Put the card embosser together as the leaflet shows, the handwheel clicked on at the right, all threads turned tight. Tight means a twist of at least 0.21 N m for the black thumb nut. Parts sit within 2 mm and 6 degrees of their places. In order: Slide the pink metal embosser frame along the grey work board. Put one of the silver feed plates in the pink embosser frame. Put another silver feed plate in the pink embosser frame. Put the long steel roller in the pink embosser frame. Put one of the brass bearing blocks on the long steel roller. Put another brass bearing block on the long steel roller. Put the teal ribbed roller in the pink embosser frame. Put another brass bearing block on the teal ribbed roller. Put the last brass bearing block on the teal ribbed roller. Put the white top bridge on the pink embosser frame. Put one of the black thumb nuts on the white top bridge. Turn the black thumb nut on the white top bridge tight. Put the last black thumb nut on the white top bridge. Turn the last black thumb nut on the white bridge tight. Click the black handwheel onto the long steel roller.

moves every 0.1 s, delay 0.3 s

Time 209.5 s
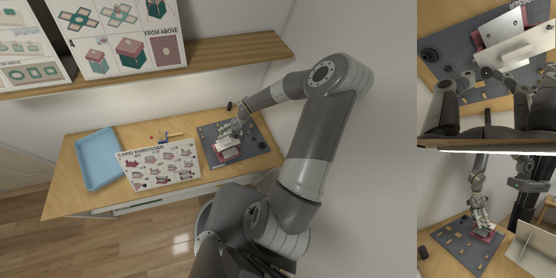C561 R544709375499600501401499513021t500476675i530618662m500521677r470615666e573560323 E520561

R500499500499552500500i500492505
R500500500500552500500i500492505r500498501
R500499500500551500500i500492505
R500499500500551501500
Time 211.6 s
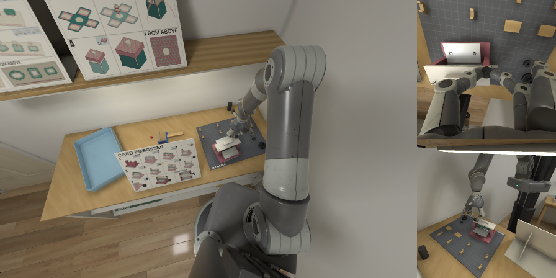C561 R544707376499600501593501536010t500481674i530600675m500515675r470595676e544554324 E520561

Rt500507497i500506497m500483492r500507497
Rt500495501i500515491m500499499r500515492
Rt500486503i500520486m500512502r500522487
Rt500483503i500518486m500516503r500516489
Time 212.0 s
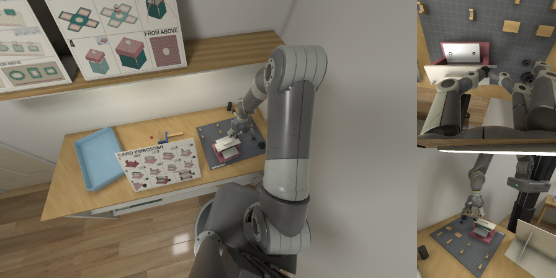C561 R544707376499600501593500536005t500485673i530600674m500514675r470596675e544554324 E520561

Rt500481504i500512490m500518504r500515488
Rt500480505m500509502
Rt500491502m500502500
Rt500499501
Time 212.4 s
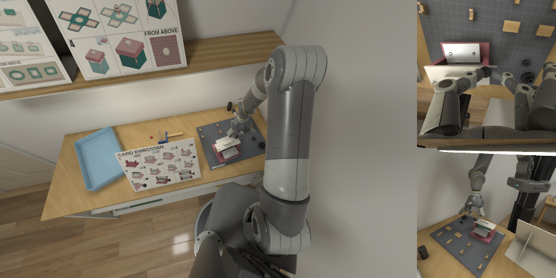C561 R544708375499600501593501536030t500474674i530622659m500527678r470618662e544554324 E520561

Rt500503500
Rt500503499m500499500
hold
hold
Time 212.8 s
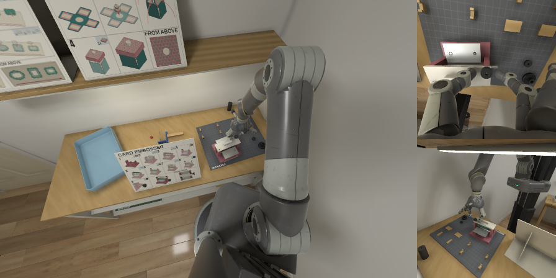C561 R544708375499600501593501537040t500466677i530624657m500530678r470624657e544554324 E520561

R500501499t500507500m500494500
R500501499500501500500t500502500m500497500
Rt500509498i500496504m500487496r500498502
R500500500t500505500i500501500m500495500r500501500
R500500500500501500500
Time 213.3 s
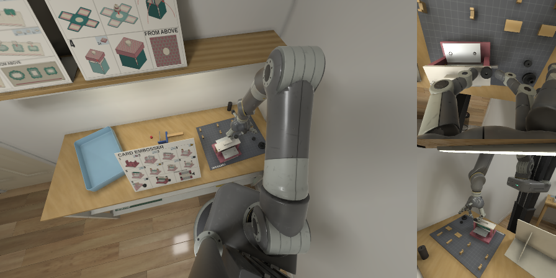C561 R544709375499600501593501536031t500471676i530624657m500526678r470624657e544554324 E520561

Rt500499501m500502501
Rt500507498i500499501m500488496r500497502
R500501500500501500500t500515494i500495504m500475489r500494505
Rt500520491i500491507m500467484r500493506
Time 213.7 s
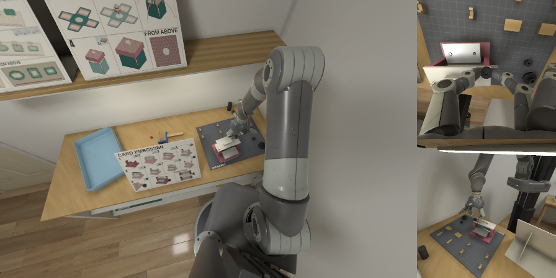C561 R544709375499600501594501535024t500475676i530624658m500522678r470625656e544554324 E520561

R499500500500502500500i500492507m500469485r500492506
R499500500500509500500t500521492i500492506m500468485r500492506
R500500500500516500500t500520492i500492506r500492506
R500500500500522500500i500492505r500492505
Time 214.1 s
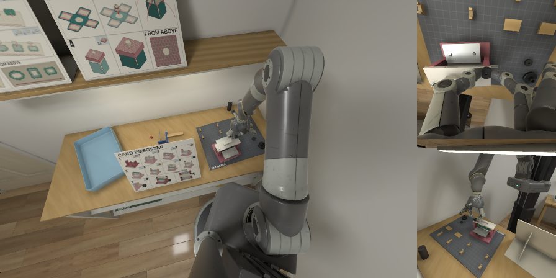C561 R544709375499600501594501534019t500477675i530617663m500520677r470619662e544554324 E520561

R500500500500526500500i500492505r500492505
R500500500500527500500i500494504r500492505
R500500500500526500500i500494504r500492505
R500500500500517500500i500496502r500492505
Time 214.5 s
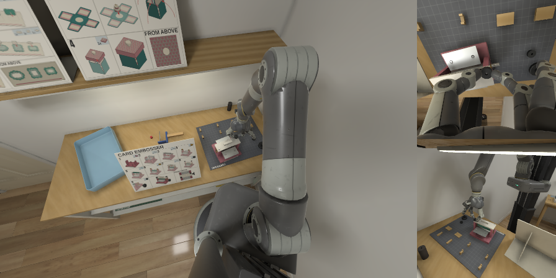C561 R544709375499600501600501509020t500478675i530608670m500521677r470609669e541555324 E520561

Ri500499500r500495503
Ri500500499
Ri500498501
Rt500515495m500475490
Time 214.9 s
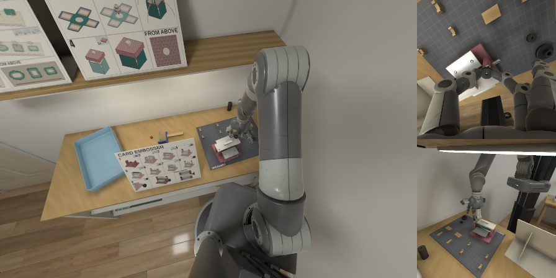C561 R544709375499600501598501479020t500477675i530601674m500521677r470600675e537555324 E520561

Rt500505498i500499501m500491497
Rt500499500i500501499m500501500
Rt500498500m500502500
Rt500497500m500503500
Rt500496500m500503500
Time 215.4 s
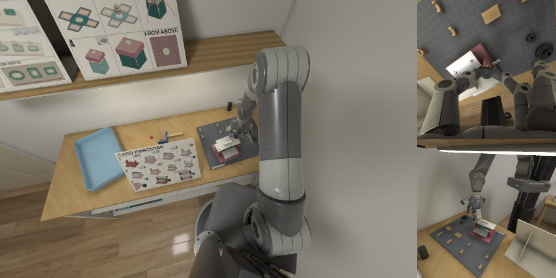C561 R544709375499600501598501480021t500477675i530600674m500522677r470599675e537555324 E520561

Rt500496500
R500500500i500505498m500503500r500505497
Rt500498500i500513492r500514491
Rt500498501i500516489m500502500r500515490
Rt500498501i500514490r500516489
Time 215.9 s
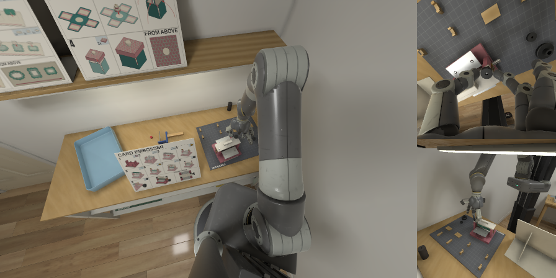C561 R544709375499600501598501479030t500473675i530601673m500526678r470599675e537555324 E520561

Ri500511491r500514490
Ri500507494m500501500r500510492
Rt500499500i500505496r500506495
hold
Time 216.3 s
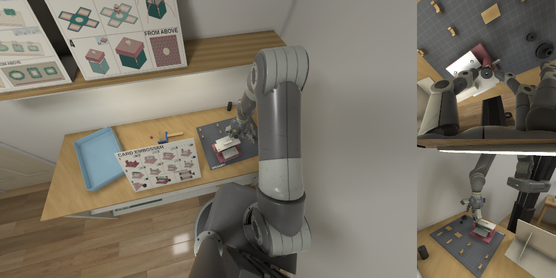C561 R544709375499600501598501479034t500470675i530617663m500528678r470614666e537555324 E520561

R500499500
R500494500
R500488500
R500485500
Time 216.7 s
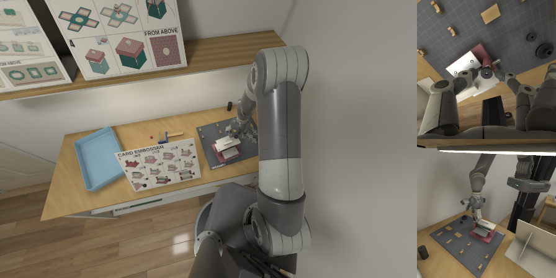C561 R544709375499600501598501479036t500469676i530625657m500529678r470624657e537555324 E520561

R500486499
R500491500
hold
hold
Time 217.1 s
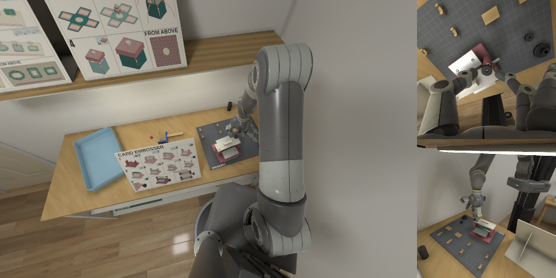C561 R544704375499600501598501478036t500469676i530625657m500529678r470624657e537552322 E520561

R505501499499491500500
R512501499499481500500
R519501498500472500500
R523501498500464500500
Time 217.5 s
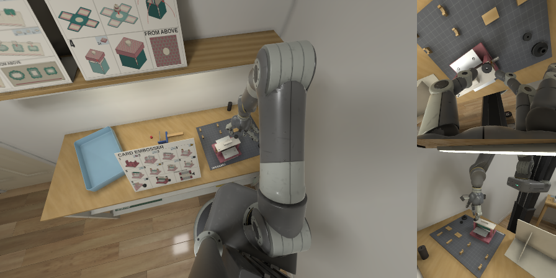C561 R544702375499600501598501479036t500469676i530625657m500529678r470624657e536551320 E520561

R526501498500459500500
R527502498500457500500
R526503498500456500500
R525505499499455500500
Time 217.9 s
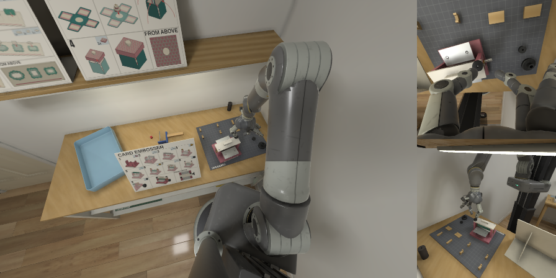C561 R551703374499600500598501520036t500469676i530625657m500529678r470624657e545551321 E520561

R523509503499456500500
R520513506500456501500
R517516509500455501500
R515519510500456500500e529521507
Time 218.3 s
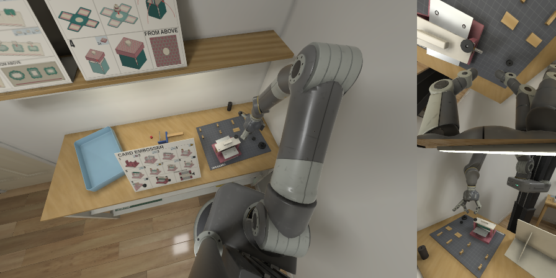C561 R563704374500600499563501578036t500469676i530625657m500529678r470624657e559552321 E520561

R514521512500456500500
R514521512501456500500
R514520512501456500500
R513520512501456500500
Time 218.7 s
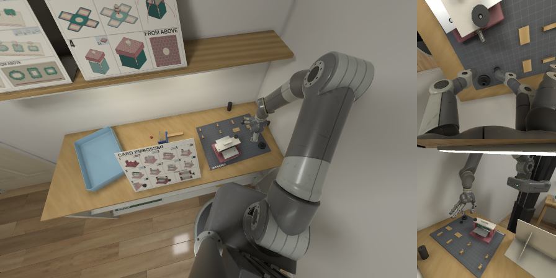C561 R571711377500600499499501600036t500469676i530625657m500529678r470624657e573560324 E520561

R513521512500456500500
R513520511500458500500
R511518509501466501500
R508515507501475501500
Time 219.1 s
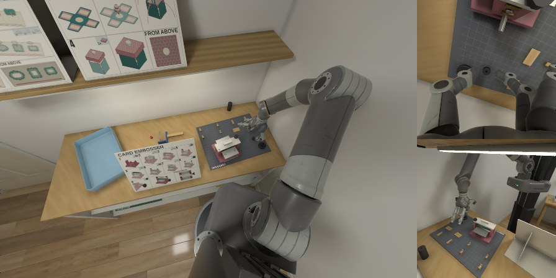C561 R577720383500600499436501577036t500469676i530625657m500529678r470624657e584571326 E520561

R505511504501485500500
R502506502501493499500
R500503500
R500501500500500500500
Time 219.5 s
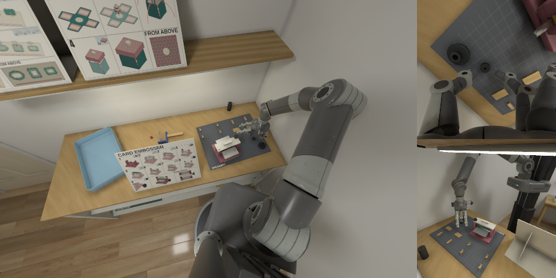C561 R582729387500600499405500530036t500469676i530625657m500529678r470624657e591583328 E520561

hold
R500500500500500500500
hold
hold
